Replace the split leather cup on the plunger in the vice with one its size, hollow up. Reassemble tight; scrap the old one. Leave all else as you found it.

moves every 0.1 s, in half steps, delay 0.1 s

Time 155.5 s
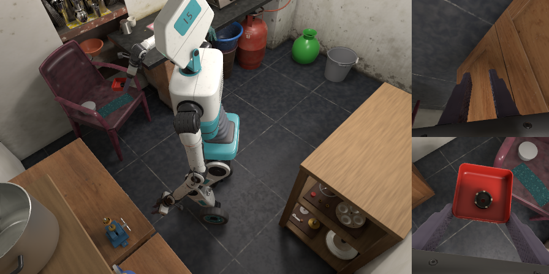C552 R372781577452588503508500600090e455726630 L396916436439579511483500402030e476798428

B500500416
R501500502 B500500415
B500500414
R500500500 B500500414
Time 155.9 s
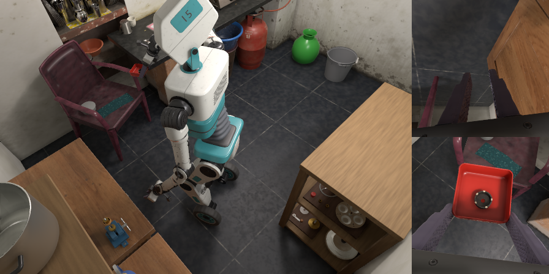C552 R396781605454588516533500595090e490726635 L383916463444579526458500409030e458798434

B500500414
B500500414
B500500415
B500500416
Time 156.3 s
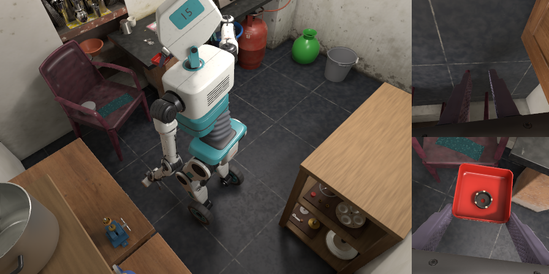C552 R427782627460588527556500583090e526726631 L378916493453579539436500423030e442798446

B500500416
B500500417
B500500420
B500500422
